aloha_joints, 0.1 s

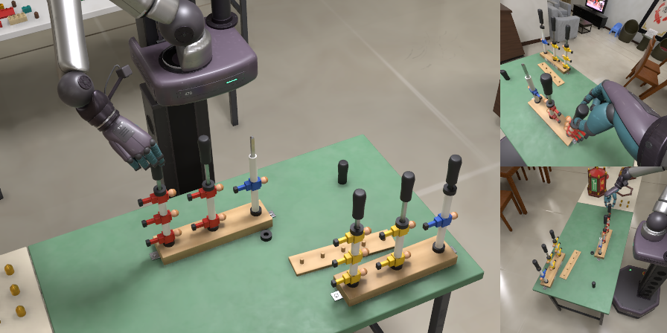R joints 103 47 67 109 -1 49 -57, 376 -196 318, -13 35 -93, 94 34 0, 15, tips 15 25 124, 15 67 126, 7 44 75, -10 40 66, -21 39 60. Torso joints 805. Base. Camera 1647 -479 1464, -68 28 -68, 41 91 -4
[1.794, 0.827, 1.174, 1.908, -0.010, 0.848, -0.987, 0.16, 0.015, 0.025, 0.124, 0.015, 0.067, 0.126, 0.007, 0.044, 0.075, -0.010, 0.040, 0.066, -0.021, 0.039, 0.060, 0.805, 0.000, 0.000, 0.000]

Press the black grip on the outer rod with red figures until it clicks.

[1.798, 0.824, 1.177, 1.907, -0.009, 0.852, -0.987, 0.11, 0.015, 0.029, 0.124, 0.015, 0.066, 0.125, 0.007, 0.044, 0.075, -0.010, 0.040, 0.067, -0.021, 0.039, 0.059, 0.805, 0.000, 0.000, 0.000]
